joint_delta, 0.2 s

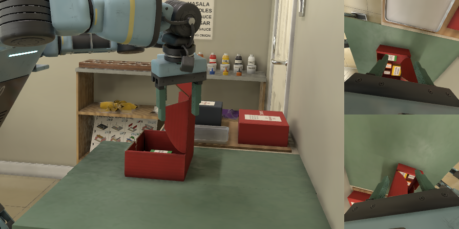R joints 140 30 -105 73 114 -83 -82, 615 -181 980, 1 17 -99, -85 -52 -10, 70. L joints 122 32 -79 89 93 -91 -35, 576 132 962, 8 -17 -98, 100 -3 9, 69. Torso joints 357. Base. Camera 734 -1217 1192, -13 97 -20, 99 14 4

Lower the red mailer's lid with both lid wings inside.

L505466512405513470273500 B500500500
